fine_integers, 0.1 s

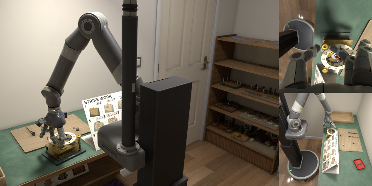R 421 246 122, 0 0 -100, 99 10 0, 32, tips 0 -29 176, 30 112 167, 0 26 178, -30 119 162. Base. Camera -746 699 842, 71 -61 -35, -65 -76 3
42067,24579,12202,21050,23292,56,3210,0,-2896,17624,3034,11199,16746,0,2645,17798,-3034,11922,16185,0,0,0

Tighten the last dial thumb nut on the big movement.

41983,24640,12189,16223,26887,59,3380,0,-2896,17615,3034,11899,16246,0,2747,17794,-3034,12367,15837,-2,5,4
